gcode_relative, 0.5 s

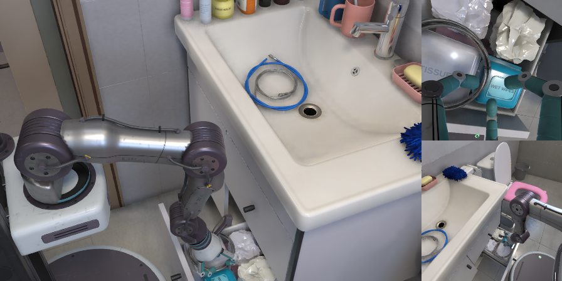R 378 -91 458, 37 -11 -92, -14 -99 6, 35, tips 0 -24 111, 21 12 111, -21 12 111. Camera 122 -694 1572, 25 66 -71, 93 -37 -1

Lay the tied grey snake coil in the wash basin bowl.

G91 G1 X0.5 Y-0.5 Z-11.6 A-0.5 B0.4 C1.1 S35.3
